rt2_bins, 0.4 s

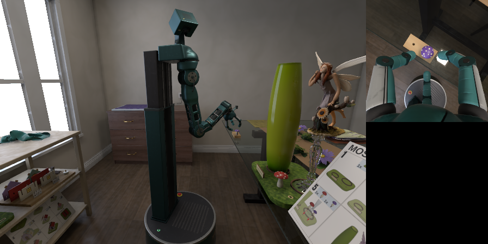R 342 349 96, 36 39 -85, 35 -90 -26, 56, tips 0 -36 152, 31 18 152, -31 18 152. Base. Camera 415 -1021 458, -34 91 -24, 94 34 -2

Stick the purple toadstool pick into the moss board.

0 138 139 106 128 128 128 159 128 128 128 128 128 128 128 128 128 128 128 128
